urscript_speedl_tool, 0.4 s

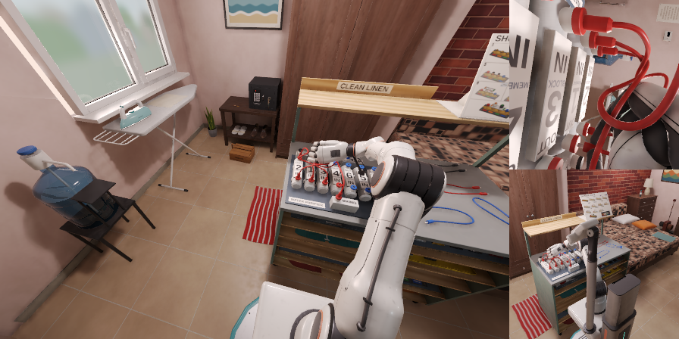R 312 579 729, -27 53 81, -95 0 -32, 0, tips 22 53 155, 26 80 157, 9 64 89, -14 61 79, -31 60 72. Base. Head 14 43. Camera 1541, 0 69 73, 100 0 0

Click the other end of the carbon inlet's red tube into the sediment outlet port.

speedl(in_tool([0.004, 0.000, 0.004, 0.00, 0.00, 0.00]), a=5)
rq_move(254)
set_thumb([0.000, -0.002, 0.001])
set_index([-0.001, 0.003, 0.002])
set_middle([0.000, 0.000, 0.000])
set_ring([0.000, 0.000, 0.000])
set_little([0.000, 0.000, 0.000])
set_base([0.000, 0.000, 0.000])
set_head([0.00, 0.00])
